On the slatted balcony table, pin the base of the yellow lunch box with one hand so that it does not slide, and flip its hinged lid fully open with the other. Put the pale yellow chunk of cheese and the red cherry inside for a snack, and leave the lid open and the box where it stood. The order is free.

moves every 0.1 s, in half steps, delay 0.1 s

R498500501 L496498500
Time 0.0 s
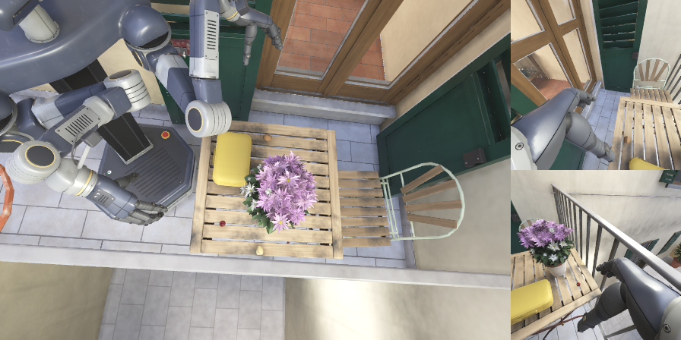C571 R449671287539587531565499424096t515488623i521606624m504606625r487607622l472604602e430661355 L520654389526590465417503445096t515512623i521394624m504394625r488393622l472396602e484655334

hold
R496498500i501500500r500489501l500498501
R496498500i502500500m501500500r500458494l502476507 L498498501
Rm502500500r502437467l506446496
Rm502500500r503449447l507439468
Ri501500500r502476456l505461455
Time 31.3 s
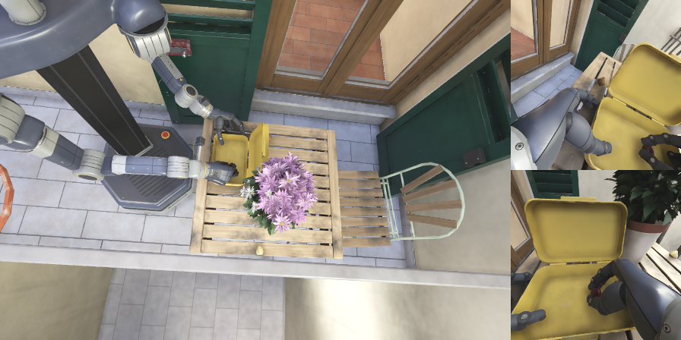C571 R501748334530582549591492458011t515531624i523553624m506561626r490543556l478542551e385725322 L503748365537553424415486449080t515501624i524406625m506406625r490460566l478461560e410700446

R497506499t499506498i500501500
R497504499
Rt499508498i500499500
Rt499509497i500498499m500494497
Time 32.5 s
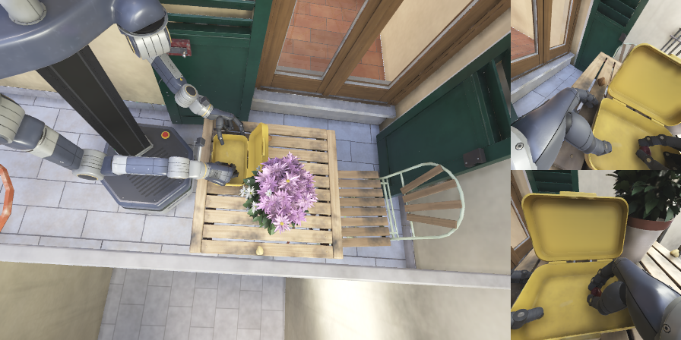C571 R501749334530582548590492458010t515531624i523552624m506561625r490543556l478541551e385725322 L503747365537553424415486449076t515499625i524409625m506408625r490460566l478461560e411700446

Rt500497500i500504500m500503500 L497484499500496500500i500501500m500501500
R496494500t500497500i500505501m500504500 L497478499500494500500t500490500i499505500m500505500r500500499l501499498
R496486500t500492500i500513501m500507500r500499502l500499502 L497476497500492500500t500498500i500502500m500501500r500500501l501500500
R497470497502500499500t500485500i500519501m500515500r500499504l501497503 L496474495499490498500t500493500i500504500m500504500r500500499l500499499
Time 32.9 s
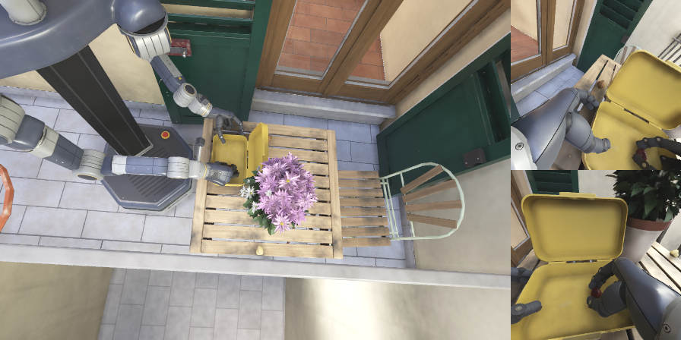C571 R501748334530582548590492458018t514528624i523557624m507565625r490543556l478541551e385725322 L503744364539553425417485446064t515492625i523413625m506413625r490460565l479461559e410700446

R497450497t500484501i501523501m500516500l501498505 L495472493499486498500t500503500i500498500m500498500r500500501l500500501
R490436491502502499500t500489500r500499506l501499503 L494470492500484500500
R479432481502504499500m500506500r500499505 L494466490500484500500e502518484
R459448465503510497500i500503500r500499505l500500502 L488468477502486499500
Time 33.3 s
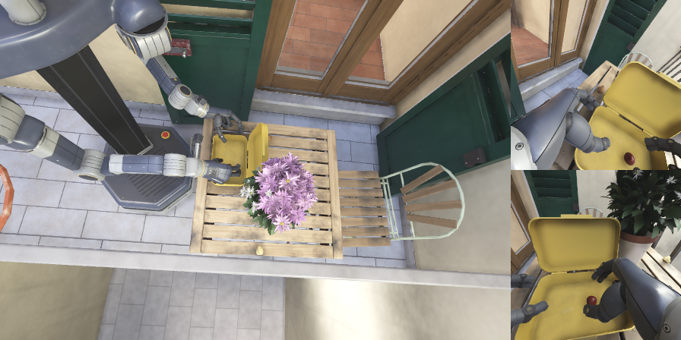C571 R500737332531581549590492457054t514512624i524580626m507581626r490541562l479539556e386725321 L502738363547553430423486438066t515493625i523412625m506412625r491460566l479461559e408702442

R436478446506516493500r500500502 L482470451506492498500
R422498433510520492500r500500502 L477474429507500495500
R418506428510522492500l501500502 L473482416508508494500
R416508429510522492500 L475492409509512496500
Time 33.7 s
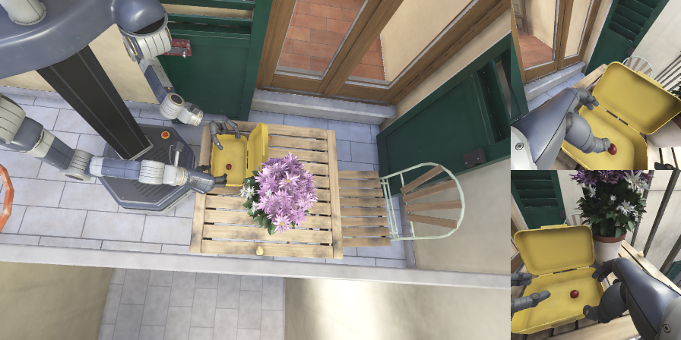C571 R486732319541577548583490445056t514511624i524582626m507582625r490540566l478539557e375728322 L498732351551555434425490434067t515494625i523412625m506412625r491460566l479461560e412710435

R417510431509522490500 L480498405509512496500
R419512432507522491500l500500501 L487500401507512497500
R420516434508522492500 L492502399507510497500
R419522436510520492500 L496506398506508498500
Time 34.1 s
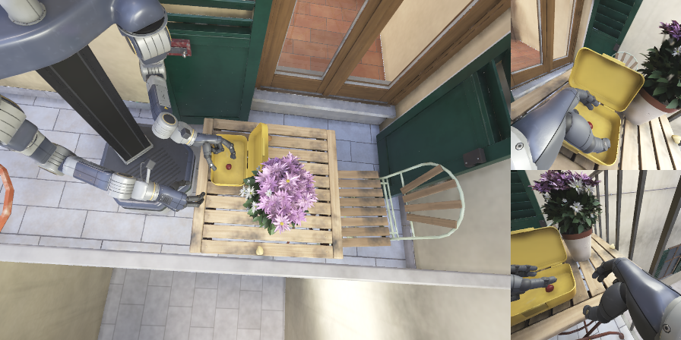C571 R466735302556570544570488429056t514511624i524582626m507582625r490540566l479539559e351728329 L494732327547558434419497441067t515494625i523412625m506412625r491460566l479461560e427725416

R419530441510518492500 L501510398506508498500
R422536448508514492500 L505510398506508498500
R427540455508512492500 L508510399504508498500
R439538463507510495500 L510510398504506498500
